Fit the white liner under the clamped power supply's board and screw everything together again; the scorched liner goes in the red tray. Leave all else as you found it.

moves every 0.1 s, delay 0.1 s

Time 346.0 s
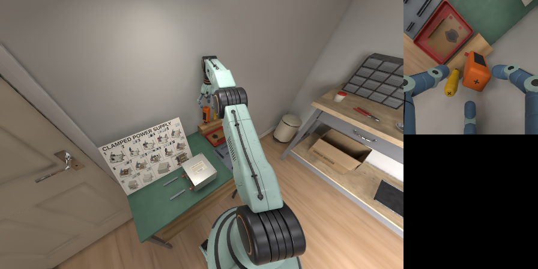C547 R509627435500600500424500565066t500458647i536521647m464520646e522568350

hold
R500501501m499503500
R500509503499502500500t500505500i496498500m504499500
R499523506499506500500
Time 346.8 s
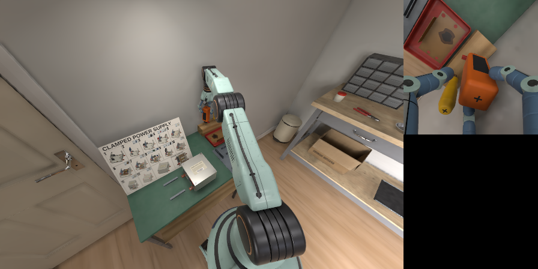C547 R508642438500600500430500571052t500466647i531518647m470514646e522574352

R499537500t500506500i496498500m505500500
R499528500t500506500i499501500m505500501
R500518500t500506500m504500501
R500510500t500506500m505499500
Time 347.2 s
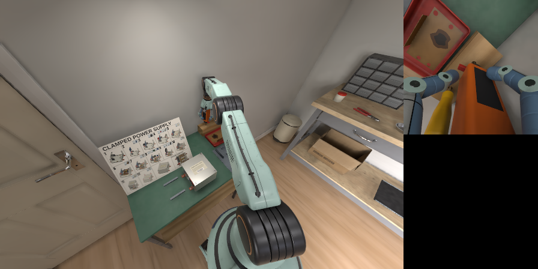C547 R508655438499600501429499571043t500474647i530516647m476513647e522578353

R500505500t500506500m505497500
Rt500506500m501499500
Rt500506500
Rt500506497i490495498m510495496
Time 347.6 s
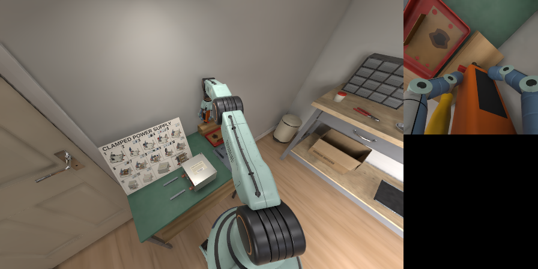C547 R508656438499600501429499570038t500480648i531517647m477513648e522579353

Rt500517490i475486489m526486485
Rt500527482i463479478m538479473
Rt500529481i460479475m540479470
Rt500528482i461480476
Ri461481477
Rt500527483
hold
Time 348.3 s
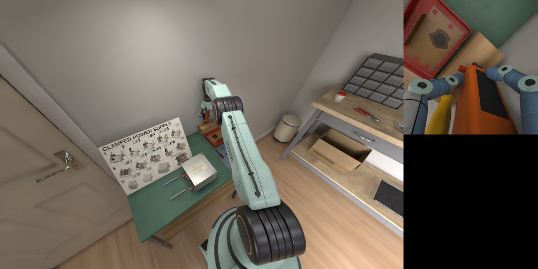C547 R508656438499600501429499570034t500483645i529515646m478511646e522579353

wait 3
R499486500
R499468500i460482477m540481471
R499450499
R499443495
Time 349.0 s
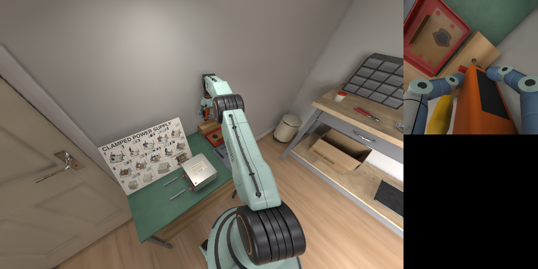C547 R508648438499600501429499570034t500483645i529515646m478511646e522576352

R498460484499501499500
R497481472499502499500
R497489465499503499500
R496491458499504500500t500526484i460481476m541481470
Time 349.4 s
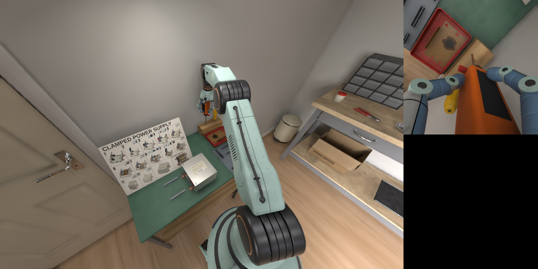C547 R507634429500600500430500572034t500483645i529516646m478511646e522560346

R495494447499504500500
R494495439500504500500
R493495436500505500500
R493496435499505500500
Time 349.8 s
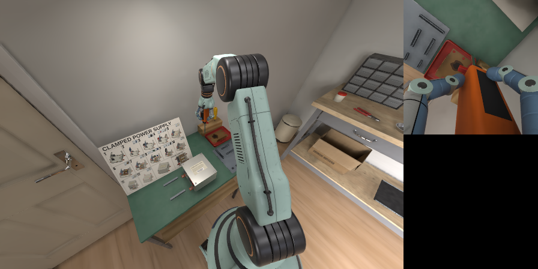C547 R505632405500600501435499576034t500483645i529516646m478512646e521537330

R494497437498504500500
R494496437499504500500t500525485i459482476m541482470
R494496438499505500500
R494497444499505500500
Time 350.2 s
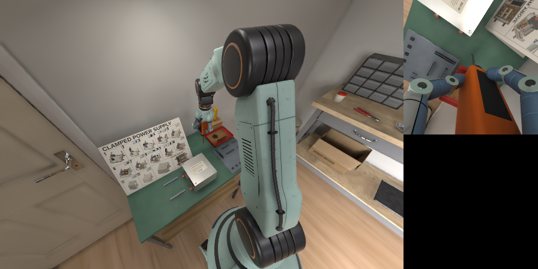C547 R502631378500600501441499580034t500483645i529516646m478512646e521522310

R495497454499503500500
R497498470499502500500
R499499487
hold
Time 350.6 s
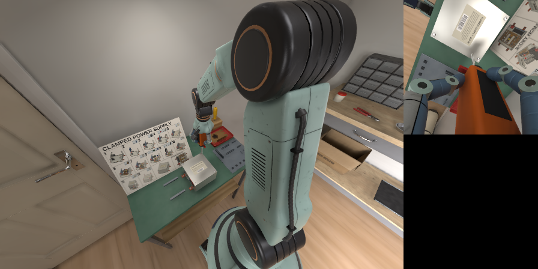C547 R500630361500600501444499583034t500483645i529516646m478512646e523515296

hold
R500499501499500500500
hold
R503498496497500498500
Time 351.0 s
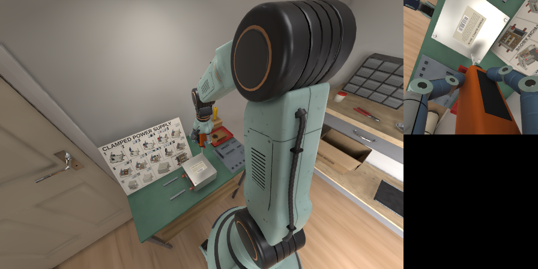C547 R500631361500600500444500583034t500483645i529516646m478512646e523515296

R509498490493500494500t499524486i459482475
R509498490493500493500
R504498495
hold
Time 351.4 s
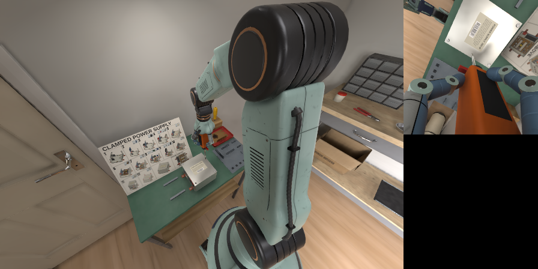C547 R503630357507599492445511583034t500483645i529516646m478512646e522515297

hold
R499500501504500502500
R498501503509499504500
R498500504510499506500t499523487i458482475m542483470
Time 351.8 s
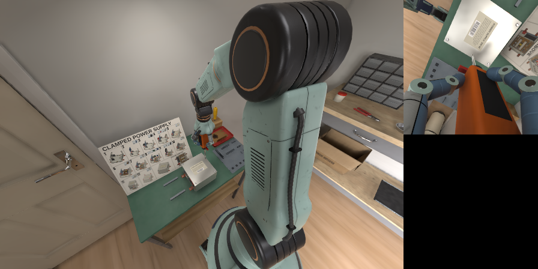C547 R503630357506600496445507583034t500483645i529516646m478512646e523515296

R498500503509500506500
R499500502506500503500
hold
hold
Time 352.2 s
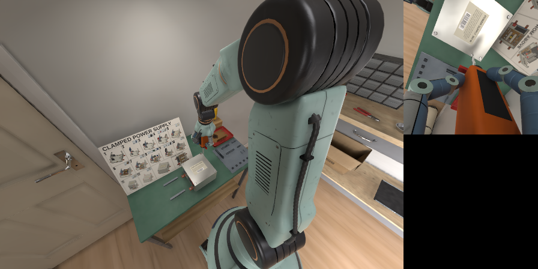C547 R502631359500600507444494583034t500483645i529516646m478512646e524513292

R497500507500500501500
R494501514
R493503517
R493505516t499522488
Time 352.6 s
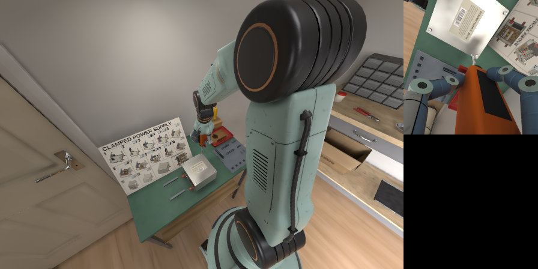C547 R500631363499600507444494583034t500483645i529516646m478512646e524514295

R495505509
R499504502
R500502500
hold
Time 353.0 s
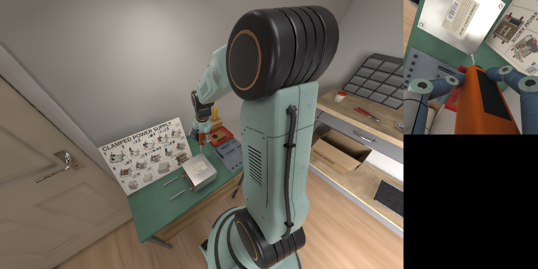C547 R498634366499600507444494583034t500483645i529516646m478512646e522516299

R500499500
Rt499522488i458483474m542484469
hold
R500501500
R501504500
R501504499
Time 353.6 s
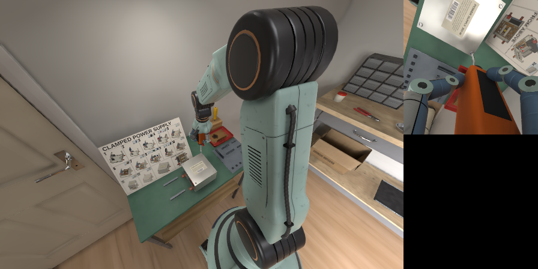C547 R498634367499600507444494583034t500483645i529516646m478512646e522516300

R500503499t499521489i457483474m543484469
R500505500
R500507500t499521489i458484475
R500509500
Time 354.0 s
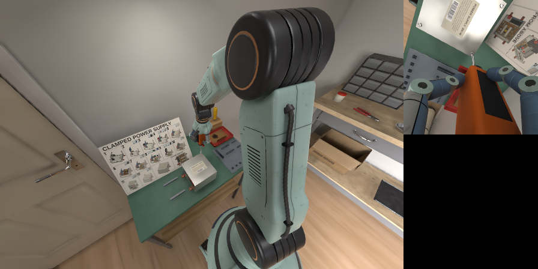C547 R498635367499600507444494583034t500484645i529516646m478512646e521517301

R500510500
Rt500526483i462478477m538478472
R500510499
hold
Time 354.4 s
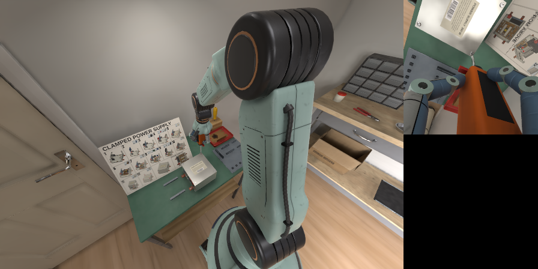C547 R498636367499600508444493583034t500484645i529517646m478513646e521517301

hold
R500509500
hold
hold
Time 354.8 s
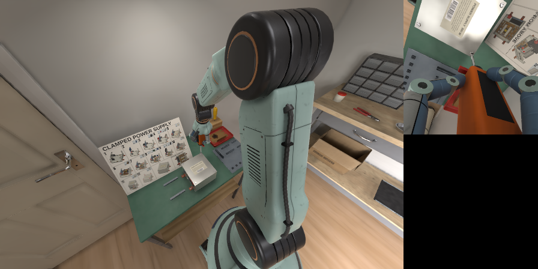C547 R498636367498600508444493583033t500485644i529516646m478512646e521517301

hold
R500509500
hold
hold
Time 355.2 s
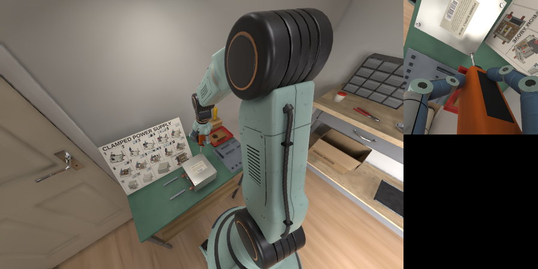C547 R498636367498600508444493583033t500485644i529516646m478512646e521517301

R500509499
hold
hold
R500509500
